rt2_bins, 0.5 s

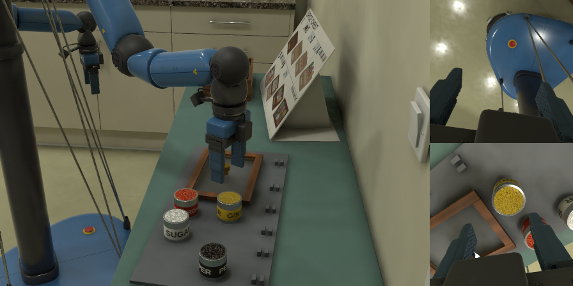R 259 -718 968, 0 0 -100, -84 -54 0, 68. L 165 215 827, 0 0 -100, 0 -100 0, 94. Base. Camera -162 -1616 1542, 35 81 -46, 92 -40 1

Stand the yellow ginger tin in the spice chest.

0 123 118 128 129 128 125 72 128 128 128 128 128 128 0 128 128 128
